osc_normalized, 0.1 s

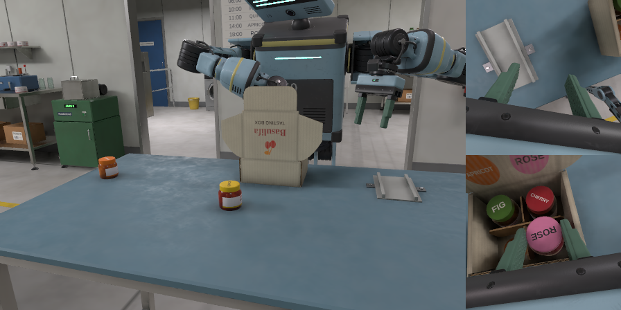R 511 -39 89, 70 0 -71, 1 -100 1, 48. L 517 253 169, 23 -16 -96, -57 -82 0, 66. Base. Camera 1516 198 355, -91 -31 -28, -31 95 -3

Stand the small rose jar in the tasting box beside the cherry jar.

[-0.001, 0.001, -0.040, 0.000, 0.000, 0.000, 0.30, 0.000, 0.000, 0.000, 0.000, 0.000, 0.000, -0.19, 0.000, 0.000, 0.000]
